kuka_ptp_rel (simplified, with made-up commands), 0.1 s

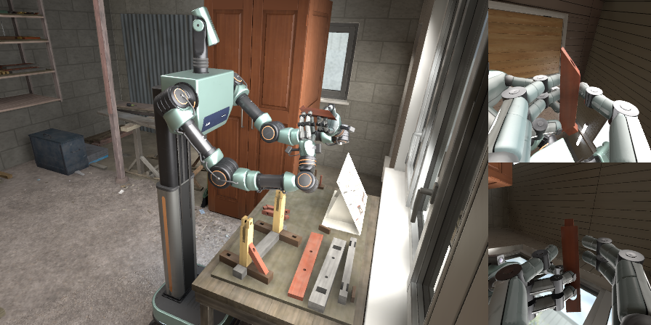R joints 33 -5 67 141 -91 -97, 545 -64 614, -19 56 80, -19 -82 53, 32, tips 0 -25 146, 12 24 147, -12 25 147. L joints 48 -11 56 114 -88 105, 595 -54 630, -19 -83 52, 9 51 86, 17, tips 0 17 145, 12 -17 146, -12 -17 146. Torso joints 879. Base. Camera 781 -1169 915, -37 84 -40, 91 41 3

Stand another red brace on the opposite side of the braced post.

R: PTP_REL {A1 -0.05, A2 -0.19, A3 0.26, A4 -0.18, A5 0.20, A6 0.09}
R: GRIP(22.0)
R: SET_thumb({thumb_x 0.0, thumb_y 2.6, thumb_z 0.0})
R: SET_index({index_x 0.0, index_y -2.5, index_z 0.0})
R: SET_middle({middle_x 0.0, middle_y -2.7, middle_z 0.0})
L: GRIP(2.8)
